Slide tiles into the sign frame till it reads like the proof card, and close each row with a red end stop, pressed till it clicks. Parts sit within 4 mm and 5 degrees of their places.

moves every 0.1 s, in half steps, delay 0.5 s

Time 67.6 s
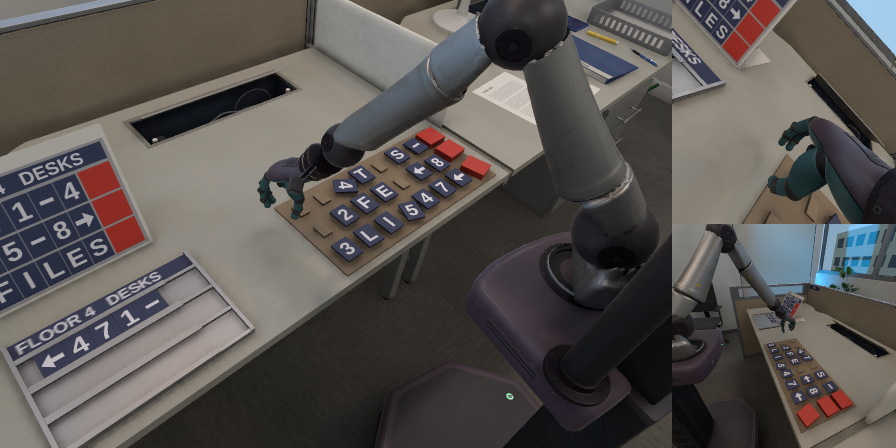C546 R492682435500600500418500558047t515516625i524578625m506578625r490541566l479539559e561560392

R575500572502552499500e439576449
R561504557502540499500e449568468
R545510540502528499500e463552485
R530516526502518499500e476538498
R516518511
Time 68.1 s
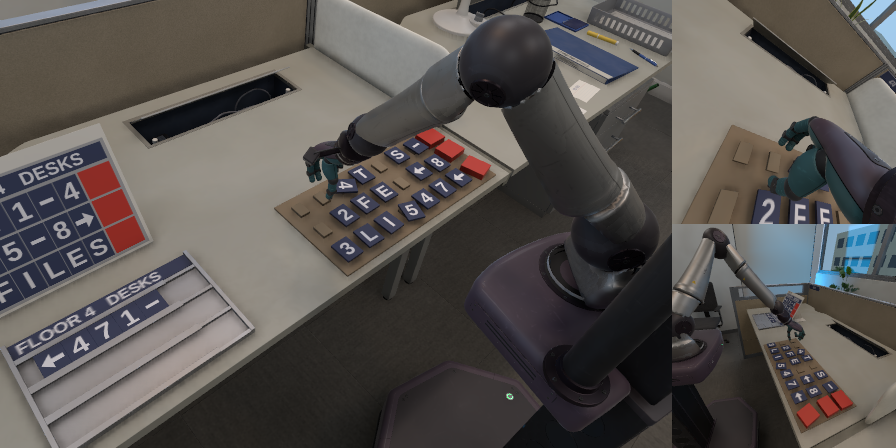C546 R512682455500600499455501589047t515516625i524578625m506578625r490541566l479539559e553566377

R508518506500504500500
hold
hold
hold
hold
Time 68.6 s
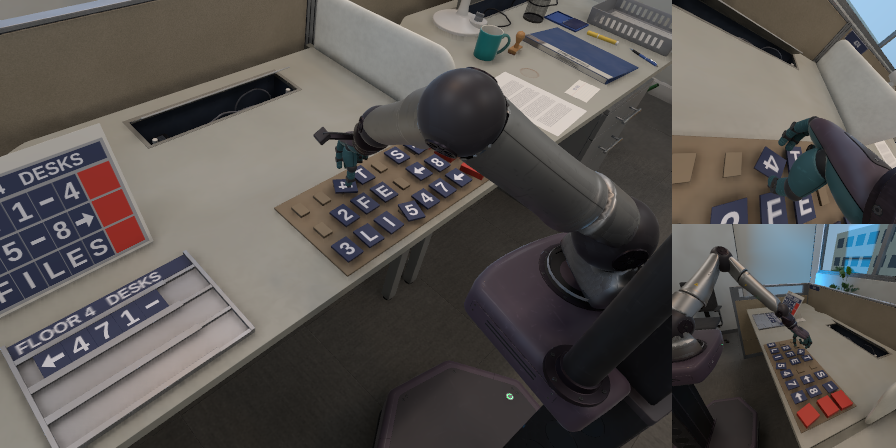C546 R524684467500600500482500598047t515516625i524578625m506578625r490541566l479539559e543578371

R501512497
R500524500
R500534500
R501530502
R501524497
R502514499
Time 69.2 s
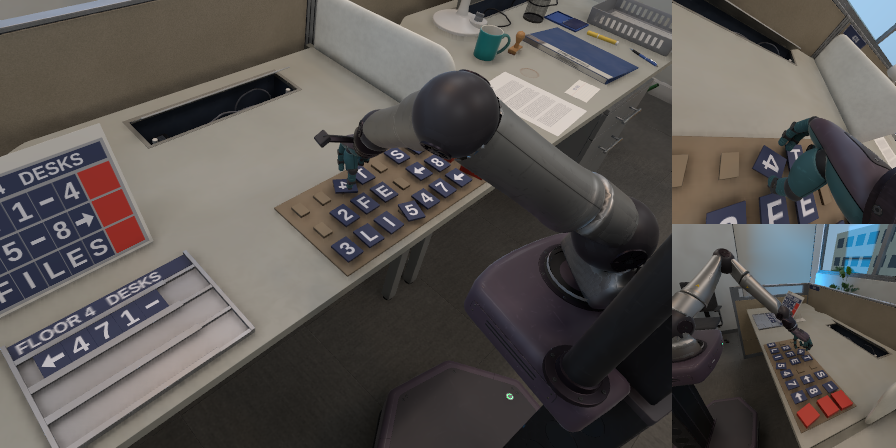C546 R525686468500600500484500599047t515516625i524578625m506578625r490541566l479539559e543579373

hold
R502502499
hold
hold
hold
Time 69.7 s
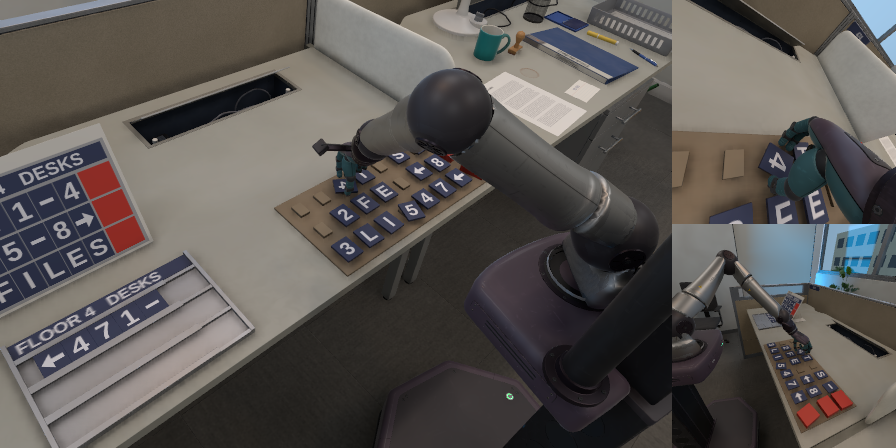C546 R525692468500600500484500599047t515516625i524578625m506578625r490541566l479539559e542581376

Rt500505500i500495500m500495500
hold
Rt500505500
Rt500506499m500498499
Rt501519496i499492499m500492498r500500498l500500498
Rt502530491i499486497m499487495r500500497
R503498501t502528492l501500497
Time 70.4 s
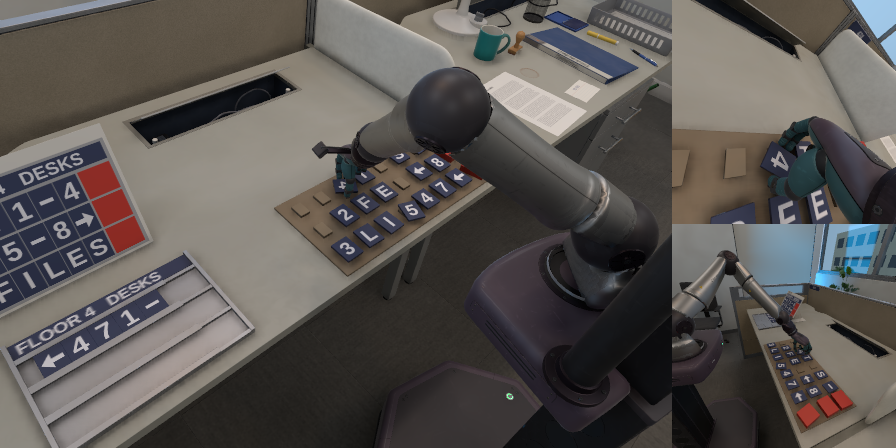C546 R525693467500600500484500599046t515516625i524577625m506577625r490541566l479539559e542581377

Rt502526493m499486496r500500497
R503490501t502522495i498487498m500487497r500500497l501501498
R504480499t501520495i499489498m500490497l500500498
R494466489500494500500t501517497i499491499m500491498r500500497l500500498
R477458474500480500500t501513498i500493499m500493499l500500498
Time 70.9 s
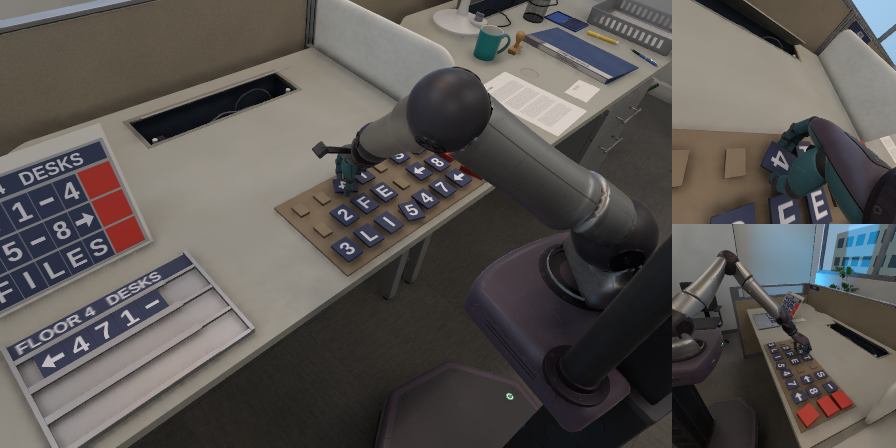C546 R525693467500600500484500599039t515521624i524574625m506575625r490541564l479539558e542581377

R455458454500462500500t501511498i499495499m500494499r500501497l500501498
R433464432500446500500t501509498m500495499l500501498
R419476415500432500500t500507499i499497500m500496499
R407486405500424500500r499501499l500501499
R401490400500420500500t501512498i500495499m500494498
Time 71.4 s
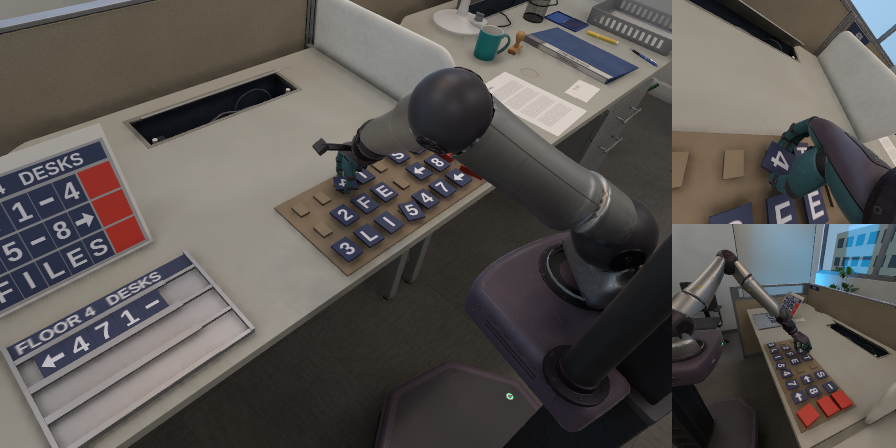C546 R525690467500600500484500599039t515520624i524574625m506574625r490540560l479540555e542580376

R397490400501418502500t501513498i500494499r499501499
R396492396499418503500r500501499l500500499
R396492398499418503500t501514498
R398494397499418503500i499494499
R398496397499418503500
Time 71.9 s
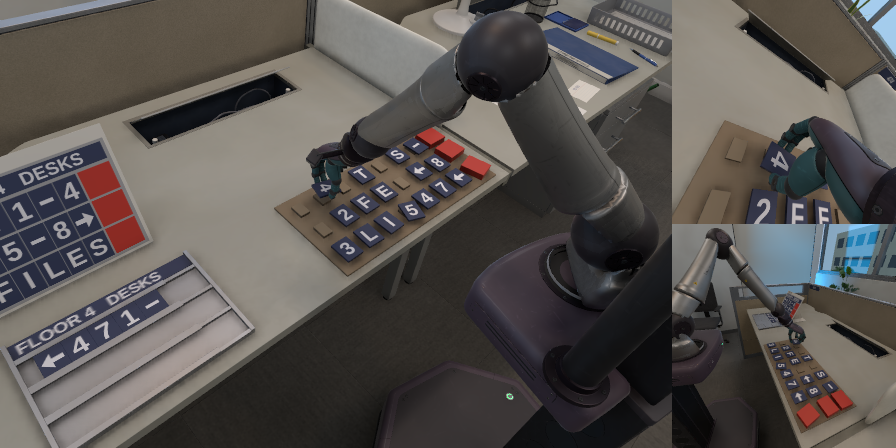C546 R511684453501600500448501585040t515519624i523574626m506574626r490541557l479541552e556564385

R398500397499418503500t501512498
R398500397498418501500t500511498e467550541
R400500396498418501500i500494499e456556525
R400500396498418501500t500510498i500495499e446566514
R402500398498418501500m500495499e439574508
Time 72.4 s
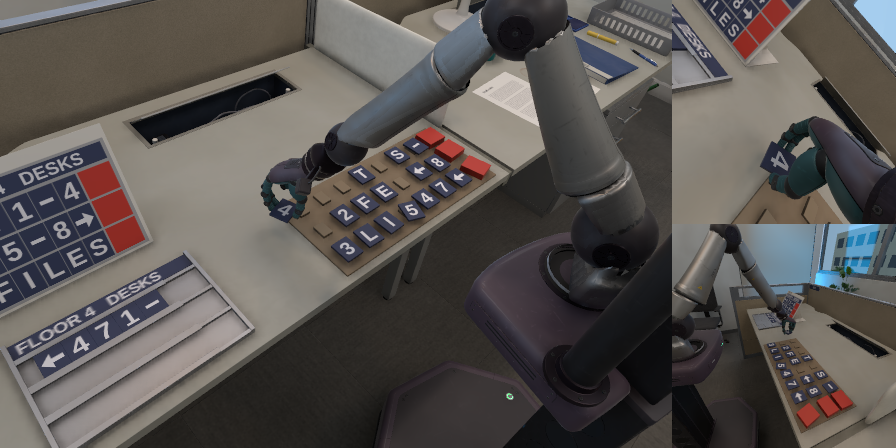C546 R489683432501600501409500541039t515520625i524574626m507574625r490543556l478541551e564561401

R407502405498422501500e434584499
R416506414498430501500t501513498i499494499m500494499
R432512428498444501500t501514498m499493499
R450520445498458501500t501515497i499493499m499493498
R467528465498472501500t501514498
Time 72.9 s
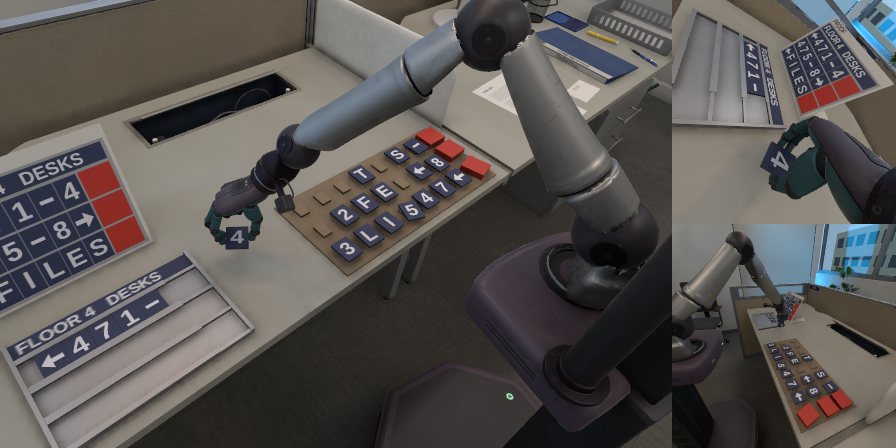C546 R467683410500600501402500482040t515519625i524574625m507574625r490543556l478541551e558571408

R482530479498482501500t501513498i500494499
R492526490
R501516496t501512498m500494499
R502508499501500502500t501511498m500495499
Ri499495499
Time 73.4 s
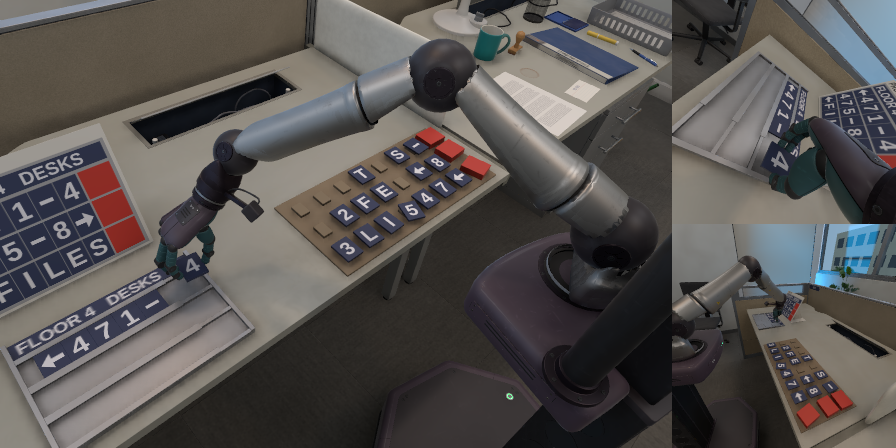C546 R450685393500600500421500439039t515520624i523574625m506574626r490543556l478541551e545587407

hold
Rt501510498
R504498499t501511498
Rt501512498i500494499m500494498
R504498499t501515498i500493499m500493498
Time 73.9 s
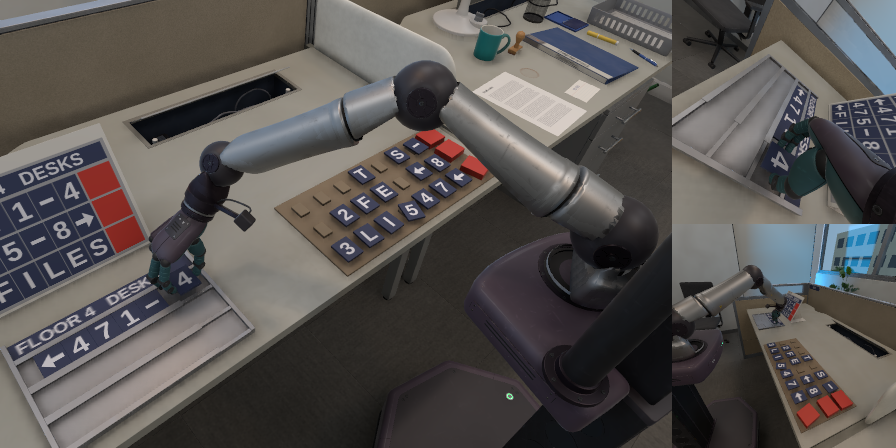C546 R447690391500600500426500432040t515519625i524574625m506574626r490543556l478541551e542594407

R503506497t501515497
R505516496
R505522496t501514497
R505518496t501513498i499494499m500494498
R502510499t501512498
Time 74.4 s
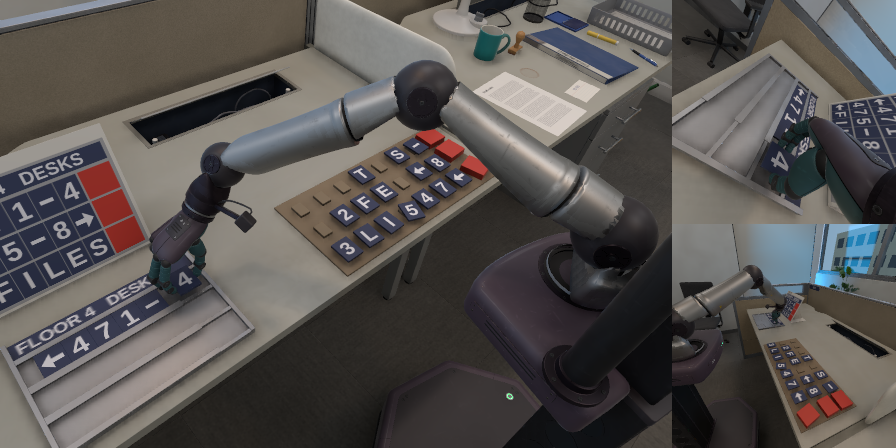C546 R447690391500600500426500433040t515519624i524574625m506574625r490543556l478541551e542594407

R501504502
R499500503
R499500504
Rt501514498
hold
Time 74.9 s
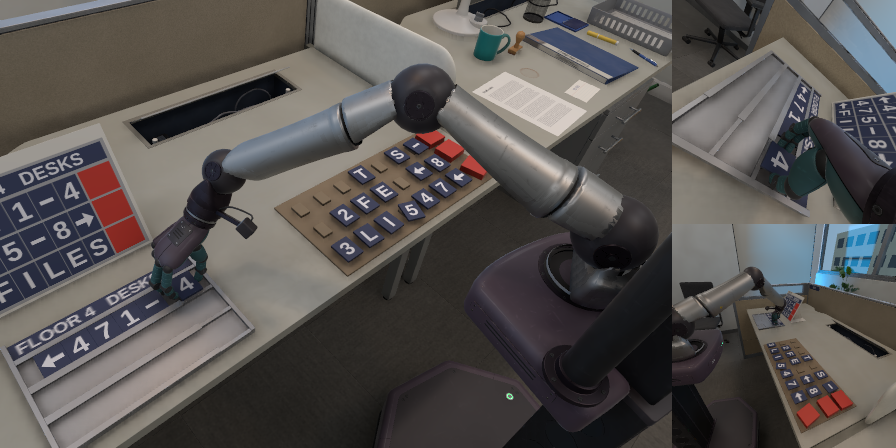C546 R448694390500600500426500433039t515519624i524574625m506574625r490543556l478541551e541596407

hold
R502498499t500510498i500495499m500495499
Rt500503500i500498500m500498500
R501498497t500499500i500501500m500501500
Rt500497500i500503500m500503500
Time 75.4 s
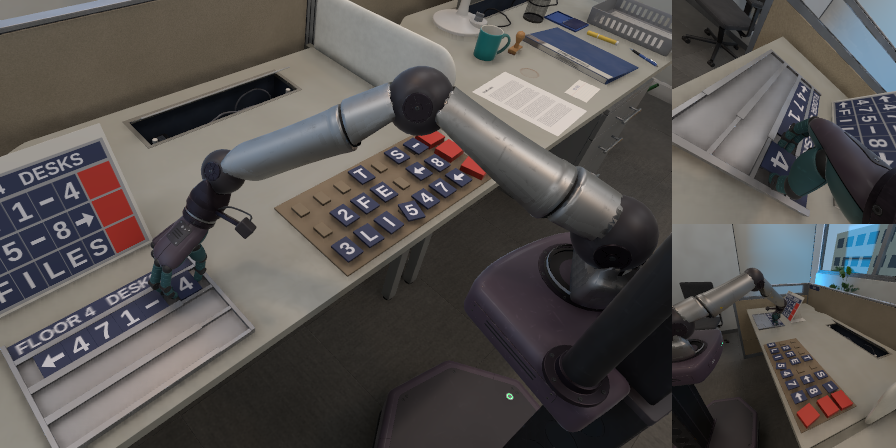C546 R447694391500600500426500433039t516519624i523574625m506574625r490543556l478541551e541597407

Rt500496500i500504500m500504500
R504498499t500497500
Ri500501500
hold
Rt500498500
hold
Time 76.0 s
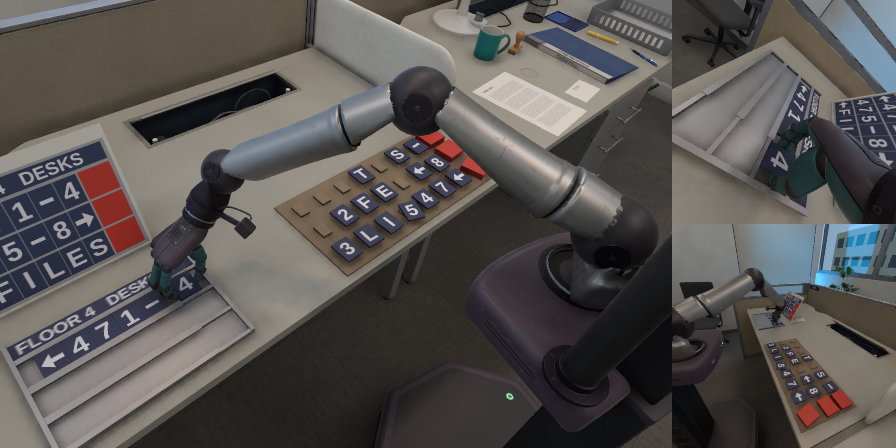C546 R447694391500600500426500433043t516518625i524576625m507576625r490543556l478541551e541597407

R501498497
Rt501498500
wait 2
R496496495496500506500
R490494489491500511500
R478494480486500515500r500499502l500499501
R472494473486500515500t499501500r500498504l501498503
R468494468
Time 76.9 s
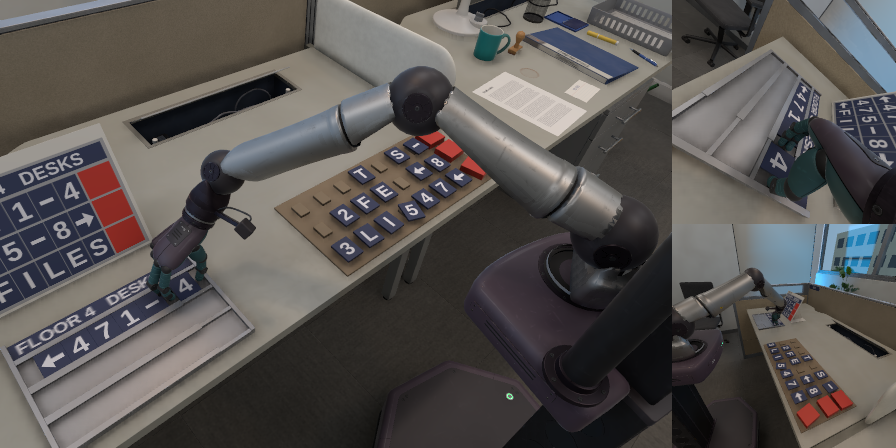C546 R447694390500600500426500433049t516515625i524578625m507578625r490543556l478541551e541597407

R470496468494500506500t499502500
R476498472t499502500r500500501l500500501
R481498481
R487500487
Rt500502500
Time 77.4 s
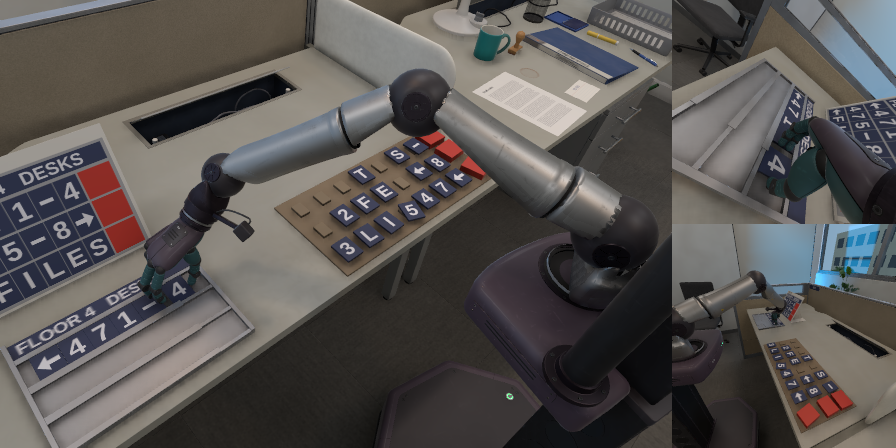C546 R443693387492599493427489433050t516513625i524578625m507578625r490541559l478540553e541599410

hold
R501500497
hold
hold
R505488503
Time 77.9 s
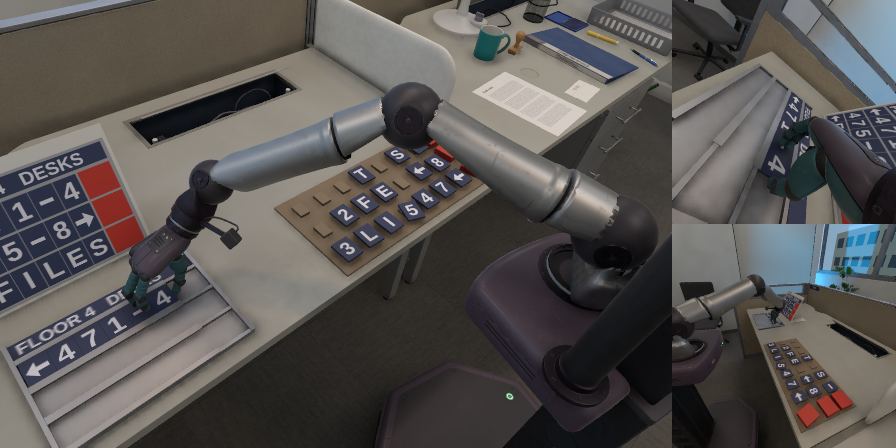C546 R438693382491599491427487433049t515514625i524578625m507578625r490541560l478539554e539603407

R511474507t501503499
R527454516502500499500t501503499
R547442528t500501500r500500502l500500502
R575444540503502497500t500499501
R596456554504502494500r500499503e560414539
R613474561504500494500r500499503l501500502e566418541
R622486567506500494500r500500502e570428544
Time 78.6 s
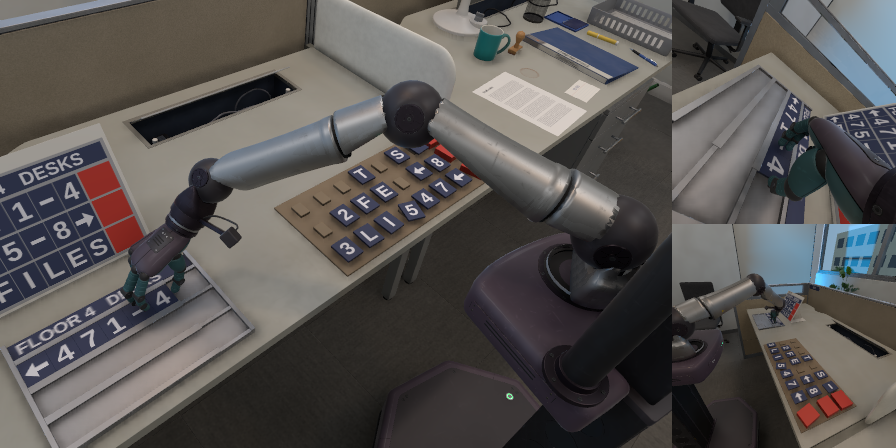C546 R438691382490599491427487433047t515516624i524578625m507578625r490541560l478539554e539602407

R626496568506500492500r500500502e574438545
R627498569506500492500r500500502l500500502e575446542
R626498568506500492500e574452538
R626498568504500492500e575454534
R627498569504500494500
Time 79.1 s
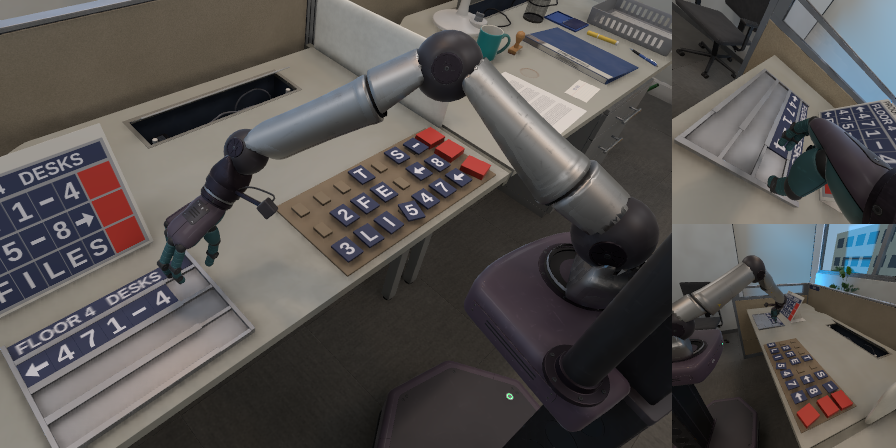C546 R455682392493600494426491433047t515516625i524578625m507578625r490540564l478539557e550586414

R627498569504500494500
R625498570
R625500570
R627500569
R627500569
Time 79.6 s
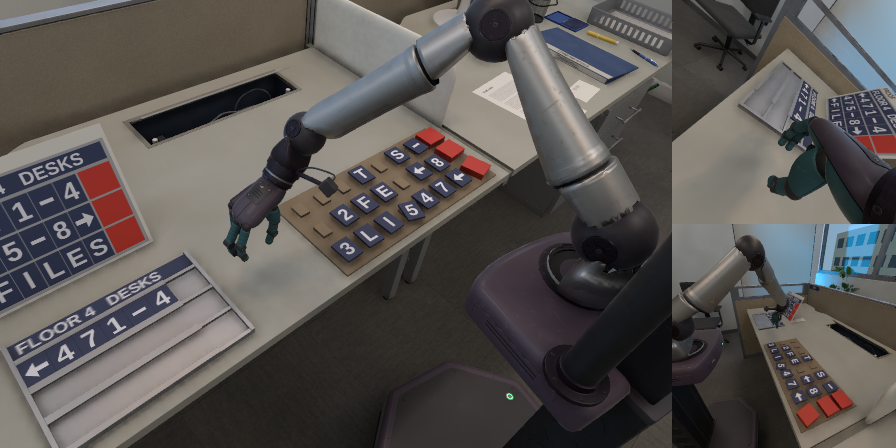C546 R482682407498600498425497433047t515516625i524578625m507578625r490540566l478539559e566574423

R627498569499502498500e584478516
R627498569e580482511
R627498569e578484507
R627500569e577488508
R627500569e574490507
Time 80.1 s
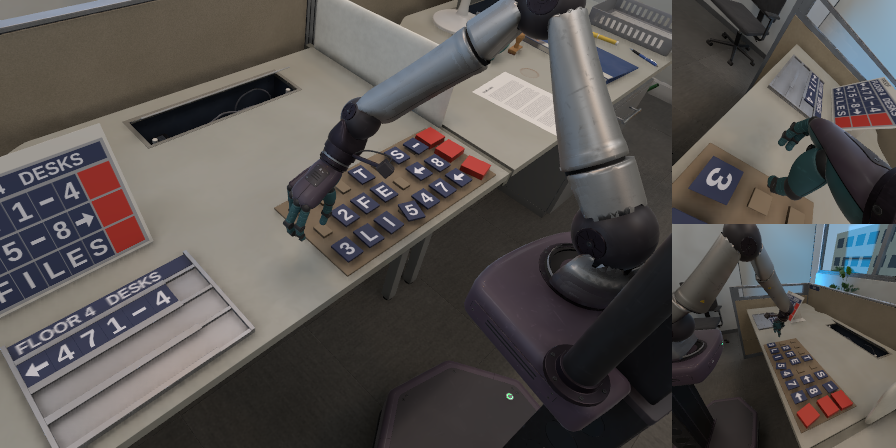C546 R508682423499600500425499433047t515516625i524578625m507578625r490540566l478539559e584567431

R625500570e571492506
R627500569e568496502
R627500569e564498502
R622500567
R613500561
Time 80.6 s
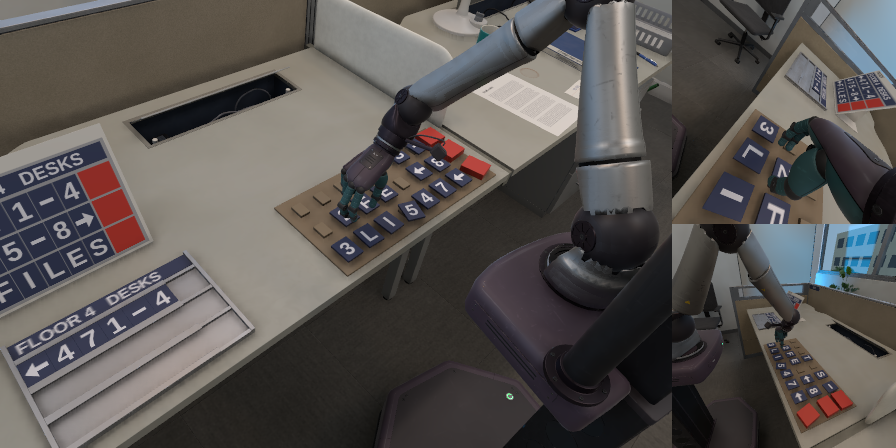C546 R535682438500600500425500434047t515516625i524578625m507578625r490540566l478539559e602563434

R596504552
R577508542
R554512528
R535516518
R518518509
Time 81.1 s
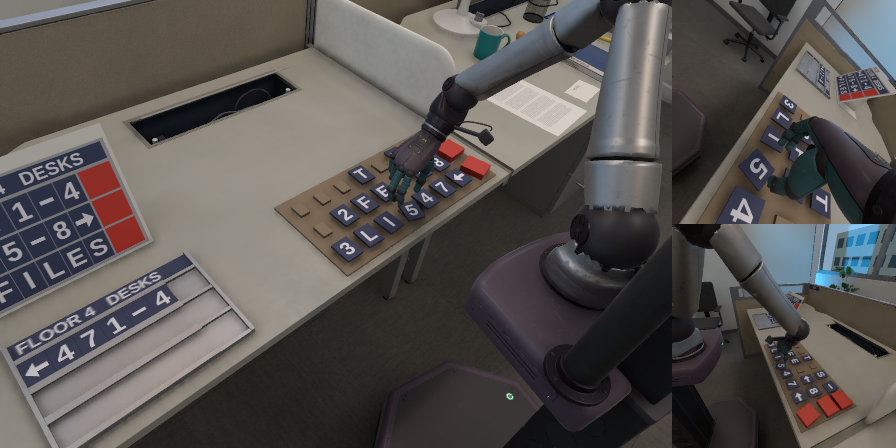C546 R561682453500600500425500434047t515516625i524578625m507578625r490540566l478539559e617562435

R508516504
R502510499
hold
R499500498
hold
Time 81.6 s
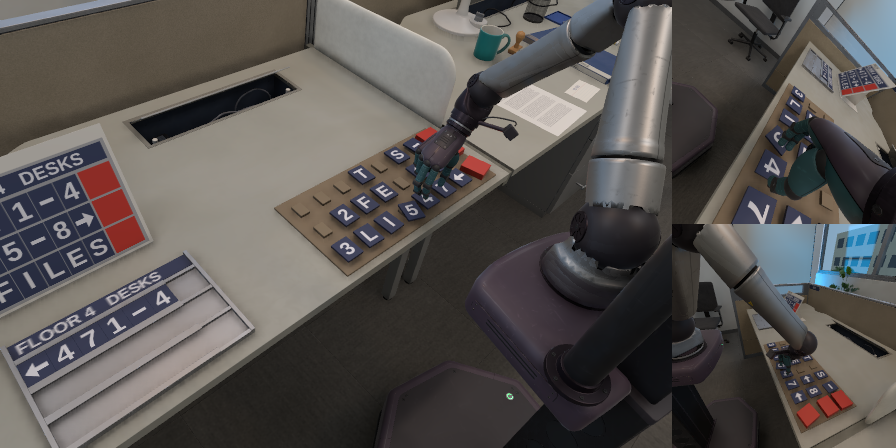C546 R574684460500600500425500434047t515516625i524578625m507578625r490540566l478539559e625564436

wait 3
R499500498
hold
hold
R503508501503502497500
R503516503505504496500
R503522503506504494500
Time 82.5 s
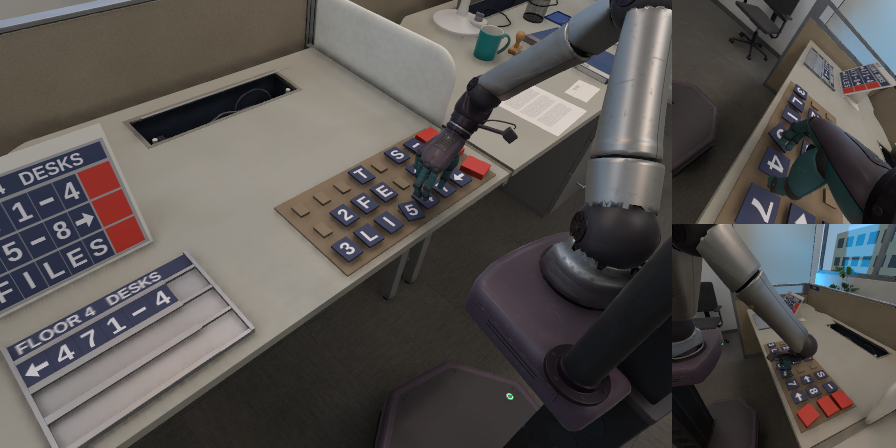C546 R574686461500600500425500434047t515516625i524578625m507578625r490540566l478539559e625565438

R503520501504502494500
R502512499
hold
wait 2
R494502494
R487502487
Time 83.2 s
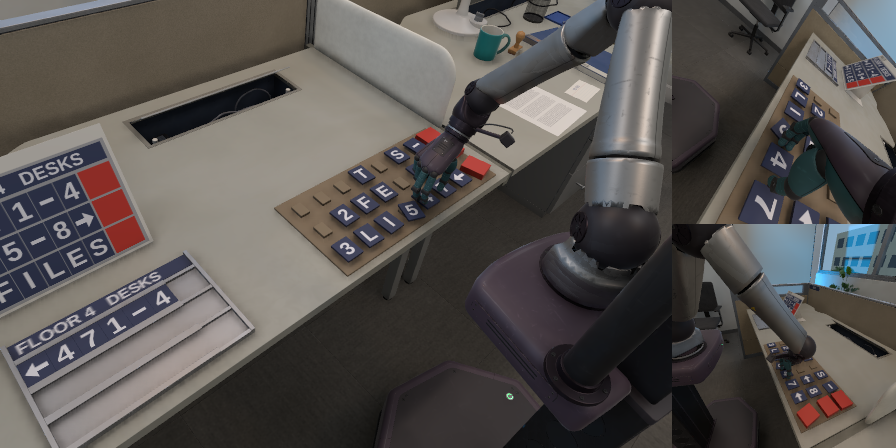C546 R575689461503600502424504436047t515516625i524578625m507578625r490540566l478539559e624566439

R487502485
R490500489
R496500493
hold
R499500498
hold
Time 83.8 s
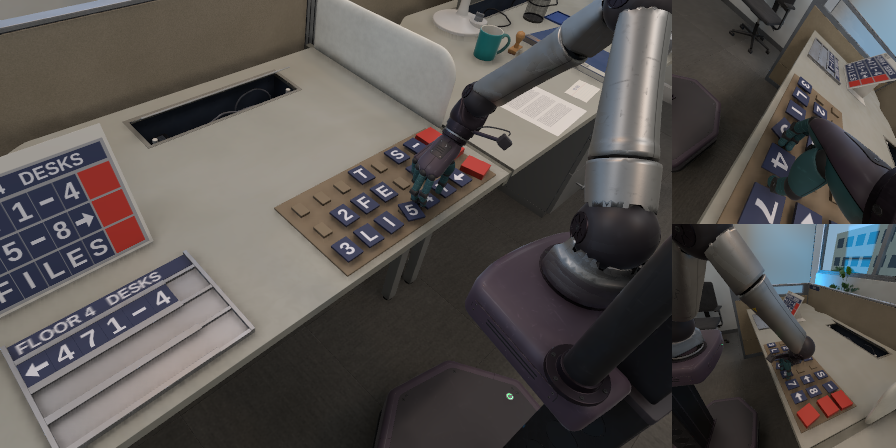C546 R574690460504600503424505435047t515516625i524578625m507578625r490540566l478539559e623567439

hold
hold
hold
R507498502499500503500
R511498507496500506500
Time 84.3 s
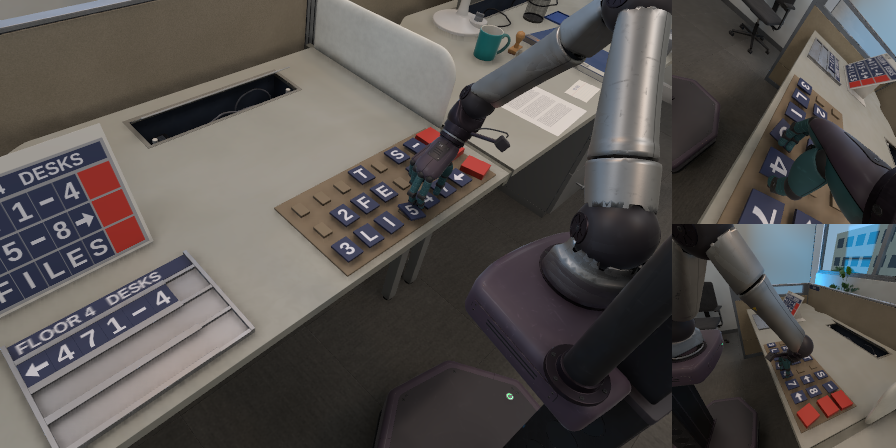C546 R573691459504600503424505435047t515516625i524578625m507578625r490540566l478539559e622566439

R511502509496500508500
R508510506496500506500
R504512501
R502512499
hold
hold
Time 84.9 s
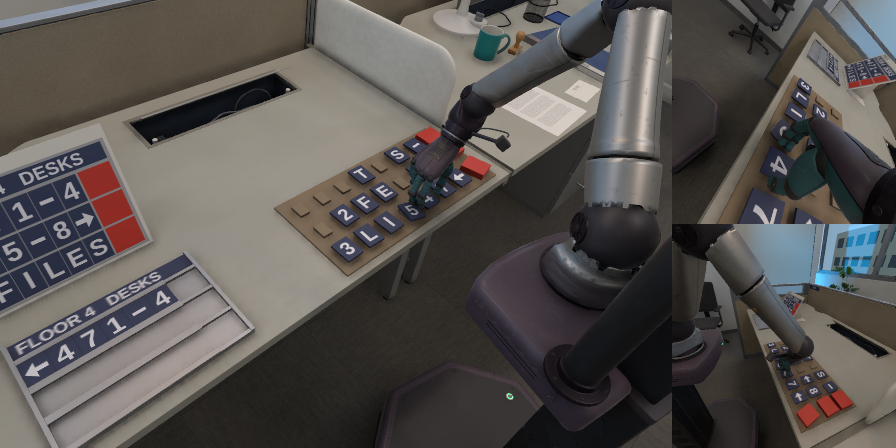C546 R573690460503600502424503435047t515516625i524578625m507578625r490540566l478539559e623567439

hold
hold
R499500498t500505500i500495500m500495500
R499500496
Rt500501500i500499500m500499500
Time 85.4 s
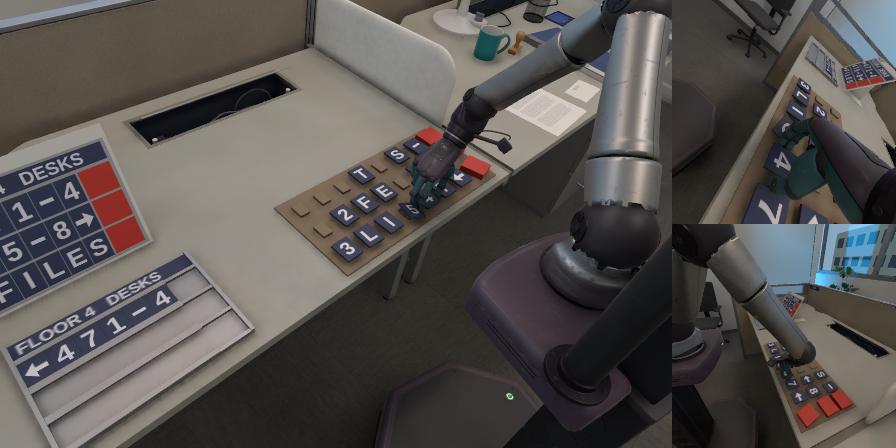C546 R574693461500600500424500435047t515516625i524578625m507578625r490540566l478539559e625570442

R499496496t500510498i499496499m500496499r500500499l501500499
R499486498t501520495i499492498m499492497r500500497l501500497
R496474495t502527493i499488498m499488496
R482462485t502523494r500500497
R461456471i499487498m500488497r500500497l500500498e478468472
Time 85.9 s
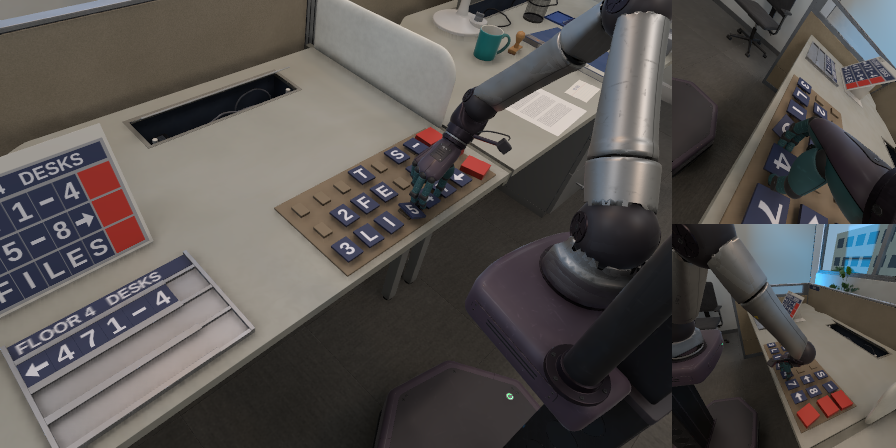C546 R574693461500600500424500435042t516518625i524574625m507575626r490540566l478539559e625570442

R434458453t501521495i499488498m500489497r500500497l500500498e465468472
R413468436t501519496i499489498m500490498r500500497l500501498e456472477
R399480426t501517496i499491498m500491498r500500497l501501498e450482483
R391490420501498502500t500515497i499493499m500493498l500501498e444490489
R388496417t500513497r500501497l500501498
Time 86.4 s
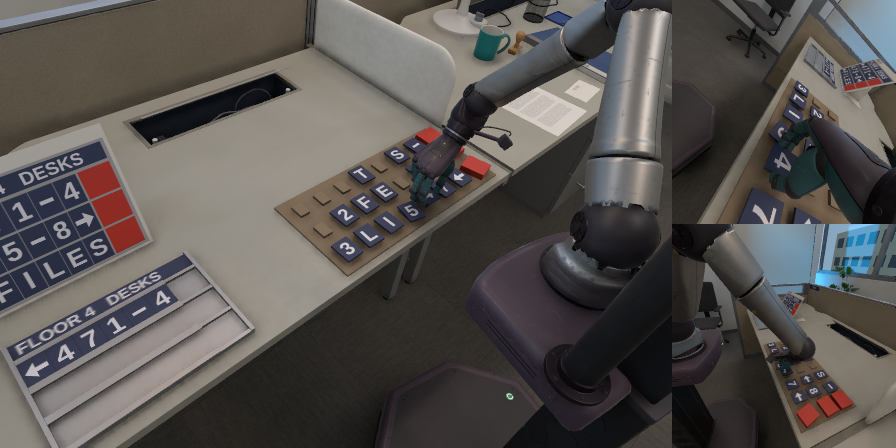C546 R572689459500600500424500435039t516521624i524574625m506575625r490540563l479539556e625567440

R388498417t500512498i500494499m500494498l500501498
R388498417t500511498
R389498419r499501499l500501499
R388498417t501513498
R388498417r499501499
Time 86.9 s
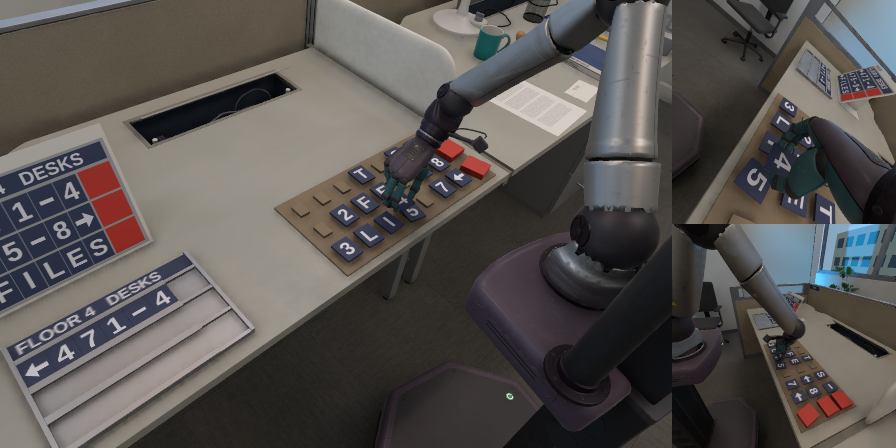C546 R553683446500600500424500435039t515520624i523574625m507575625r490540559l479541553e615562435

R388498417500498500500t501514498i499494499r500502499
R388498417e412512477
R389498419e410514469
R389498419e411516467
R389496419t501512498m499494499e411518462
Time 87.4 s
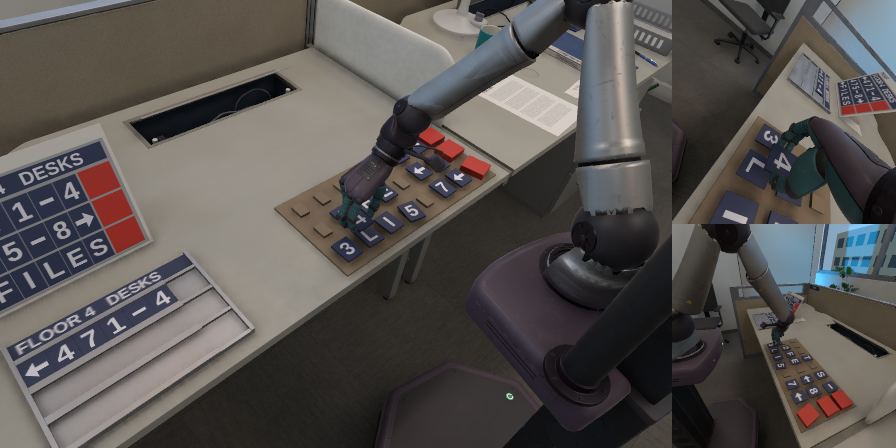C546 R529683428500600500424500435040t515520624i524574625m507574625r490541557l478542551e601563433

R389496419e412520458
R388496417501498502500e412524451
R388498417t501511498i500495499e415528446
R388498417m500495499e415530442
R389498419e418534437
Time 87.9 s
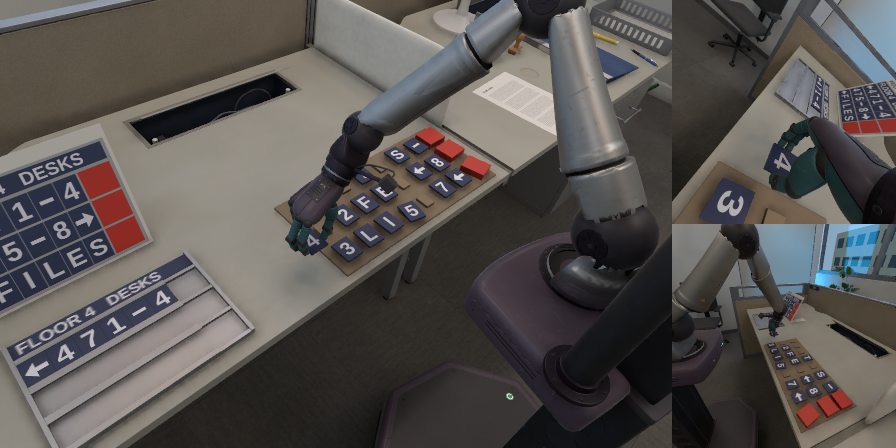C546 R504683411501600500425501434039t515520625i524574625m507575625r490543556l478542551e583565428

R394498422e421536436
R400500428e428540437
R416506437i499494499m500494498e440540446
R432512449t501512498e449540456
R454522465
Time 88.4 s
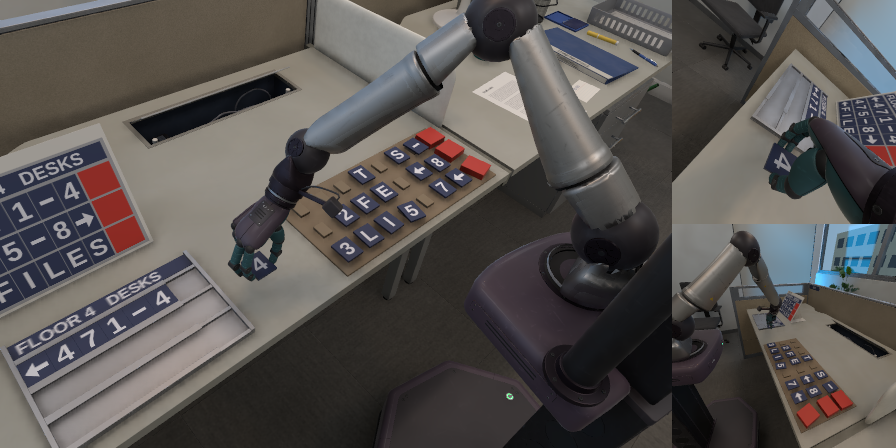C546 R480683394501600500425501433040t515520625i524574625m506575625r490543556l478542551e564570418

R472528478
R485528488t501513498
R496522495i499493499
hold
Rt501513497
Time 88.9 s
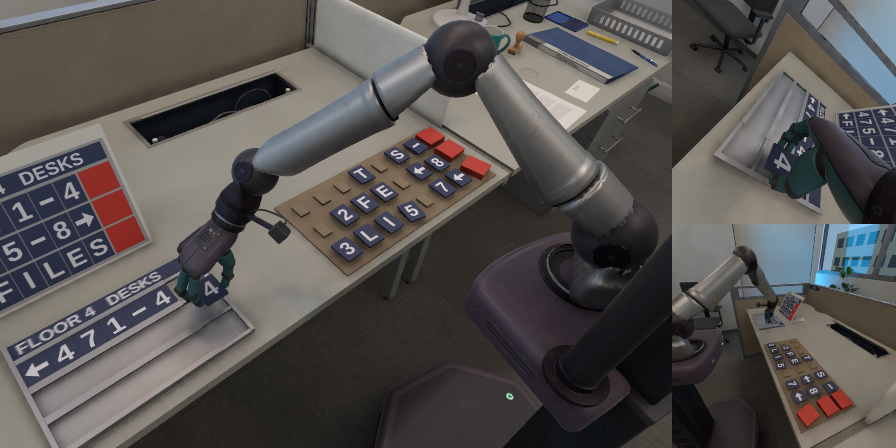C546 R461685380501600500426501433040t515520625i524574625m506574625r490543556l478542551e550578405

hold
R502498499
Rt501514498i500493499m500494499
Rt501516497i500492499m499492498
R504504499500498500500t501517497
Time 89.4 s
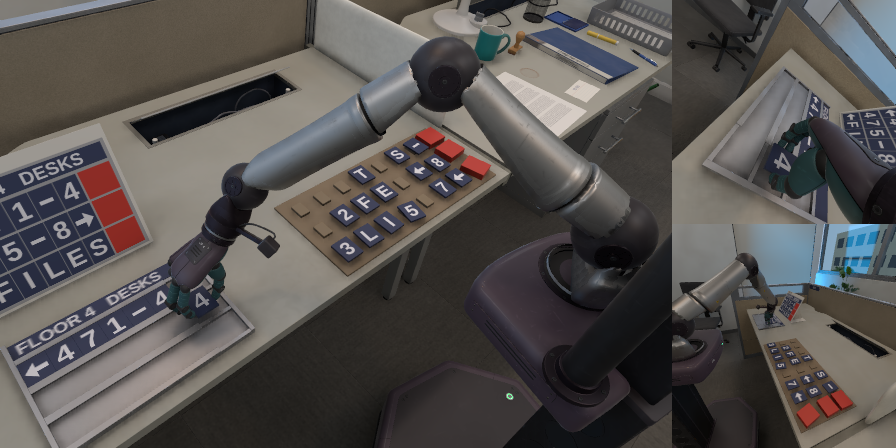C546 R458690378500600500425500433039t515520625i523574625m506574625r490543556l478542551e546584404

R507514496
R509520495t501515497m500493498
R509522497t501513497i499493498
R504516501t501512498i499493499m500494499
R501508502i499494499
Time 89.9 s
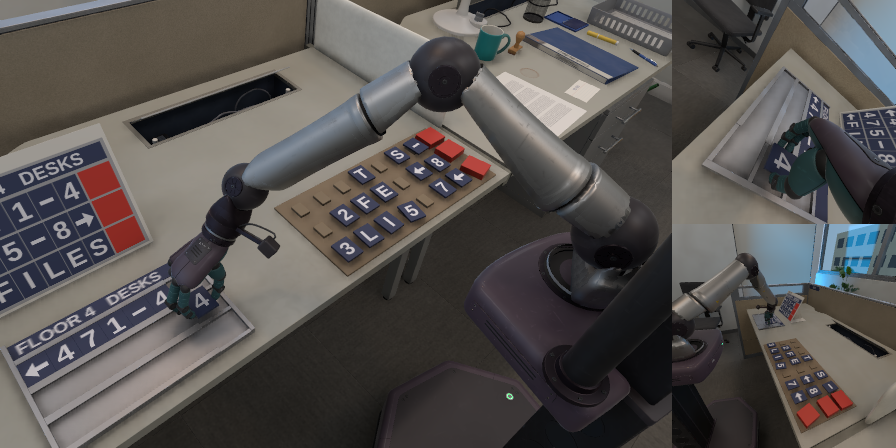C546 R458690378500600500425500433039t515520624i524574625m506574625r490543556l478542551e546584404

R499502503t501514497i499493499m500494498
R499500503t501515497m500493498
hold
hold
hold
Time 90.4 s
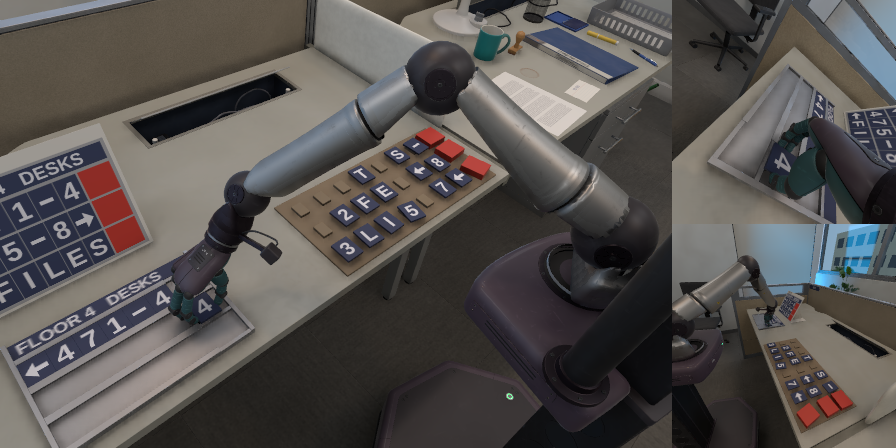C546 R459694378500600500426500433039t515520624i523574625m506574625r490543556l478542551e545586405

R502498499t501511498i500494499m500495499
Rt500504500i500498500m500498500
Rt500499500i500501500m500501500
R501496497t500497500i500503500m500503500
Rt500497500i500504500m500504500
hold
R504498499r500499502l500499502
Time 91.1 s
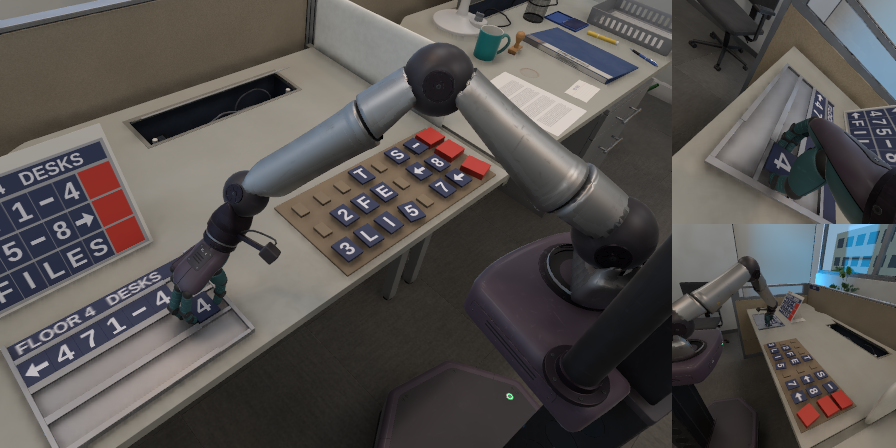C546 R458694378500600500426500433039t516520624i523574625m506574625r490543556l478542551e545586405

Rr500499504
Rr500497505l501498506
Rr500499506l500499503
Rr500500504
Rt499500500r500501503l500500502
